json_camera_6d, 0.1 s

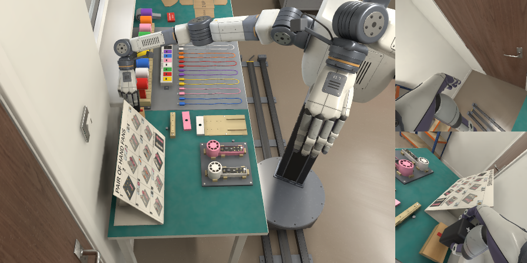R -274 -139 1536, -3 60 80, 12 80 -59, 40, tips 15 17 125, 23 72 126, 6 71 126, -10 40 66, -22 39 59. L 228 -9 743, -2 60 80, 41 -72 55, 96, tips 15 12 123, 21 -106 124, 4 -106 125, -13 -107 122, -28 -104 102. Base. Camera 1342, 2 -60 -80
{"right": {"position": [-0.274, -0.139, 1.536], "rotation": [0.993, -0.075, 0.095, 0.117, 0.800, -0.588], "gripper": 0.040, "thumb": [0.015, 0.017, 0.125], "index": [0.023, 0.072, 0.126], "middle": [0.006, 0.071, 0.126], "ring": [-0.010, 0.040, 0.066], "little": [-0.022, 0.039, 0.059]}, "left": {"position": [0.228, -0.009, 0.743], "rotation": [-0.910, -0.344, 0.230, 0.413, -0.723, 0.554], "gripper": 0.096, "thumb": [0.015, 0.012, 0.123], "index": [0.021, -0.106, 0.124], "middle": [0.004, -0.106, 0.125], "ring": [-0.013, -0.107, 0.122], "little": [-0.028, -0.104, 0.102]}, "base": [0.000, 0.000, 0.000]}

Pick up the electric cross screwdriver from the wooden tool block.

{"right": {"position": [-0.274, -0.139, 1.536], "rotation": [0.993, -0.075, 0.095, 0.117, 0.800, -0.588], "gripper": 0.022, "thumb": [0.018, 0.052, 0.115], "index": [0.022, 0.056, 0.122], "middle": [0.006, 0.058, 0.120], "ring": [-0.010, 0.040, 0.063], "little": [-0.021, 0.039, 0.056]}, "left": {"position": [0.228, -0.009, 0.743], "rotation": [-0.910, -0.344, 0.230, 0.413, -0.723, 0.554], "gripper": 0.096, "thumb": [0.015, 0.012, 0.123], "index": [0.021, -0.106, 0.124], "middle": [0.004, -0.106, 0.125], "ring": [-0.013, -0.107, 0.122], "little": [-0.028, -0.104, 0.102]}, "base": [0.000, 0.000, 0.000]}
